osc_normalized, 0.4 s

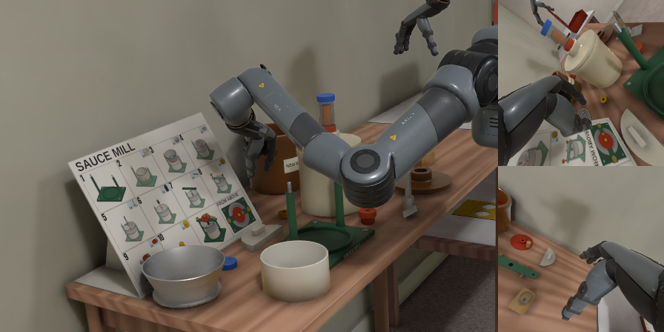R 545 -266 308, 0 0 -100, 100 0 0, 96, tips 17 -13 122, 29 106 124, 6 107 125, -18 107 121. L 507 390 154, 27 -1 -96, -19 98 -7, 17, tips 17 -23 124, 26 -70 125, 6 -44 75, -13 -40 67. Camera -722 1480 660, 72 -63 -29, -67 -73 -9

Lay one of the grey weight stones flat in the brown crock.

[0.001, 0.003, -0.001, 0.000, 0.000, 0.000, -1.00, 0.000, 0.000, 0.000, 0.000, 0.000, 0.000, 0.000, 0.000, 0.000, 0.000, 0.000, 0.000, -0.164, 0.248, -0.248, -0.002, -0.015, 0.126, 0.29, 0.000, 0.025, 0.000, 0.003, -0.028, 0.001, 0.000, 0.000, 0.000, 0.000, 0.000, 0.000]
